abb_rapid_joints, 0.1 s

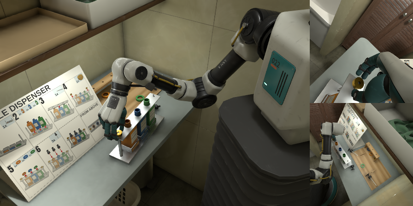R joints 14 20 115 47 -96 -31, 450 -228 140, 0 0 -100, 64 77 0, 30, tips 15 24 125, 24 69 126, 6 69 126, -10 40 66, -22 39 59. Torso joints 449. Base. Camera 496 440 808, -20 -75 -63, -97 26 0
MoveAbsJ [13.6,20.1,114.9,47.1,-96.1,-31.2], vmax, fine, tool0;
g_MoveTo 30.2;
Set_thumb [15.4,24.2,124.9];
Set_index [24.0,69.3,125.7];
Set_middle [6.1,69.5,125.8];
Set_ring [-9.8,40.4,65.8];
Set_little [-21.5,39.1,59.1];
Set_torso [449.3];
Set_base [0.0,0.0,0.0];

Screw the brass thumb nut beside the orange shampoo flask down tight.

MoveAbsJ [13.6,20.1,114.9,47.1,-96.1,-31.1], vmax, fine, tool0;
g_MoveTo 10.0;
Set_thumb [16.4,41.1,120.9];
Set_index [23.0,61.3,123.7];
Set_middle [6.1,61.5,122.8];
Set_ring [-9.8,40.4,64.8];
Set_little [-20.5,39.1,58.1];
Set_base [0.0,-0.1,0.0];
